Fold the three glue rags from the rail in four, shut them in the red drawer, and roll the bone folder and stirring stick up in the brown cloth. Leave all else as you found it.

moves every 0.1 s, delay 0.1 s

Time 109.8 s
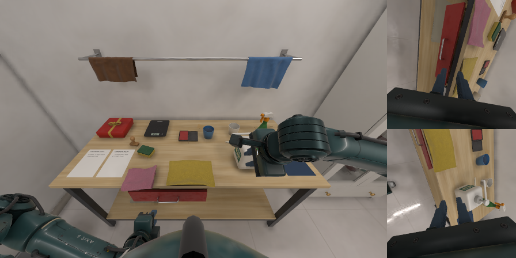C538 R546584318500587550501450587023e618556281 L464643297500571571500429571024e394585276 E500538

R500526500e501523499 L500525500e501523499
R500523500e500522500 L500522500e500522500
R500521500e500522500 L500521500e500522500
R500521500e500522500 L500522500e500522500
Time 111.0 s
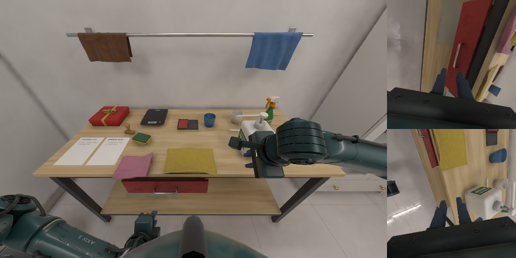C538 R546586318500587550501450587023e619557281 L464644297500571571500429571024e394585276 E500538

R500522500e500522500 L500522500e500522500
R500523500e500522500 L500523500e500522500
R500521500e500521500 L500521500e500522500
R500522500e500522500 L500522500e500522500
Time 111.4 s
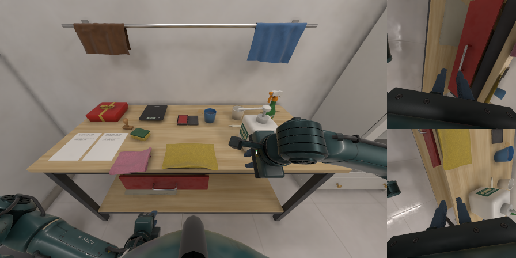C538 R546586318500587550501450587023e619557281 L464645297500571571500429571024e394585276 E500538

R500522500e500522500 L500522500e500522500
R500522500e500522500 L500522500e500522500
R500521500e500522500 L500521500e500522500
R500518500e499520501 L500518500e500521501
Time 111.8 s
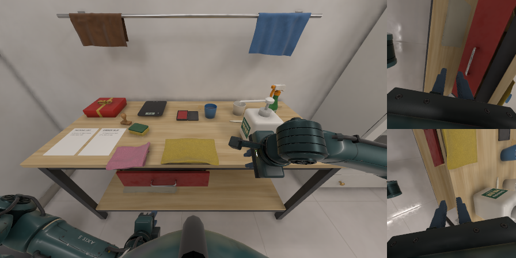C538 R546586318500587550501450587023e619557281 L464645297500571571500429571024e394585276 E500538

R500514500e499517502 L500513500e499518501
R500508500e499510501 L500508500e499511501
L500504500
hold
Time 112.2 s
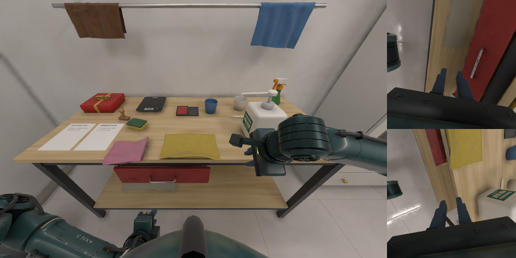C538 R546584318500587550501450587023e618554281 L464642297500571571500429571024e394583276 E500538

hold
hold
hold
L500499506499500500517
L500498512
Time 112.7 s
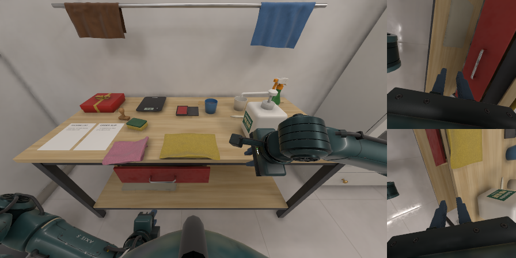C538 R546584318500587550501450587023e618555281 L464643297500571570500430571024e394583277 E500538

L500496520499500500500
L499495525498500500500
L499494528497500500500
L499495528
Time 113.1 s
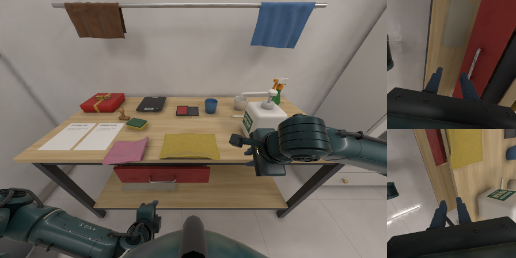C538 R546584318500587550501450587023e618555281 L464641306500573569500431573041e392579279 E500538

L500495528498500500500e500486510
L500495528498500500500
L500494528497500500500
L500495527
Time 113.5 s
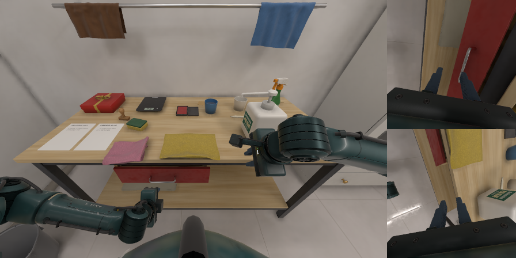C538 R546584318500587550501450587023e618555281 L464639318500575566500434575041e392574283 E500538

L500495522498500500500
L500497516
L500498509
hold
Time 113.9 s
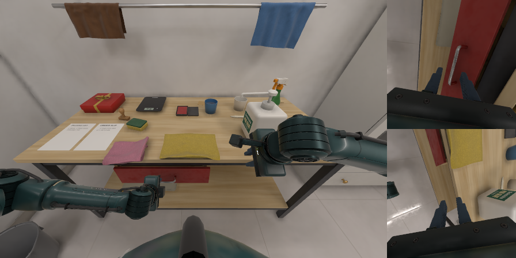C538 R546584318500587550501450587023e618555281 L464637326500577564500436577041e393571285 E500538

hold
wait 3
L499501499
hold
hold
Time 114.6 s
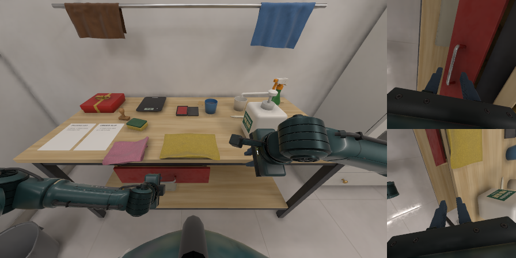C538 R546584318500587550501450587023e618555281 L463637326500576564500436576041e393571285 E500538

hold
L500501501500500500495
L500503503
L500504504500500500495
L500505504
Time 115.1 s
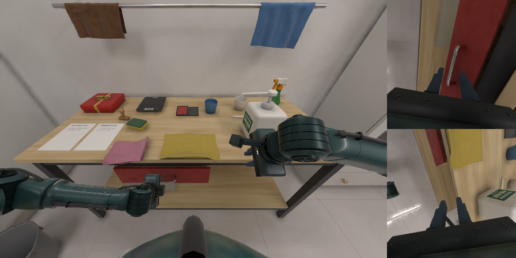C538 R546584318500587550501450587023e618555281 L463638327500576564500436576032e393571285 E500538

L501505504500500500495
L500505504
L500504504
L500504504
